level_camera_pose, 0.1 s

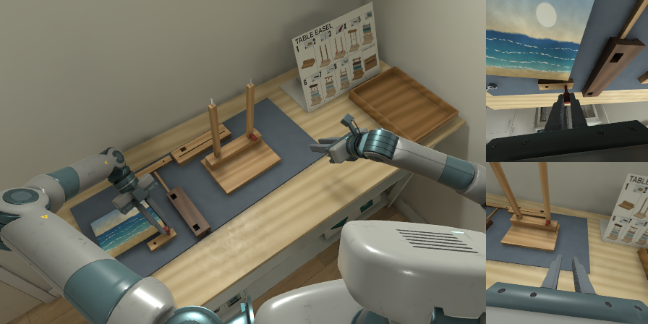R 236 891 676, -41 72 55, 80 -1 60, 26. L -245 995 440, 54 70 -46, 65 0 76, 15. Base. Camera 1061, -1 82 57, 100 1 0
R559723419459572555580499560026 L439749360554570454565500576015 B500500500

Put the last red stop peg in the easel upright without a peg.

L440742361552573456565499576000
